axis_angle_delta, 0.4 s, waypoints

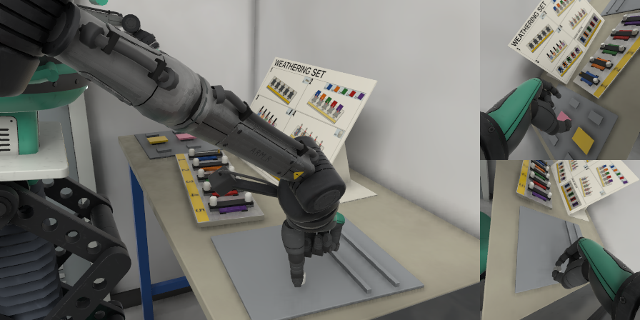R 351 -341 51, 1 -1 -100, 63 78 0, 2, tips 15 33 124, 16 56 125, 7 44 67, -10 41 58, -21 40 53. L 371 385 155, 0 0 -100, -86 50 0, 35, tips 15 -12 124, 15 -81 126, 7 -43 74, -10 -40 66, -21 -39 60. Base. Camera 65 -768 413, 39 85 -35, 91 -41 0

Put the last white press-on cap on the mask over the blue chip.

right position: 1.4 7.9 2.9; rotation: 0.27 0.79 0.55 0.1; gripper: 0.0; thumb: 0.1 1.0 -0.3; index: 0.2 -1.0 -0.4; middle: 0.0 0.1 -0.4; ring: 0.0 0.1 -0.2; little: 0.0 0.1 -0.1
left position: 0.0 0.0 0.0; gripper: 3.5; thumb: 0.0 0.0 0.0; middle: 0.0 0.0 0.0; ring: 0.0 0.0 -0.1; little: 0.0 0.0 0.0
base: 0.0 0.0 0.0
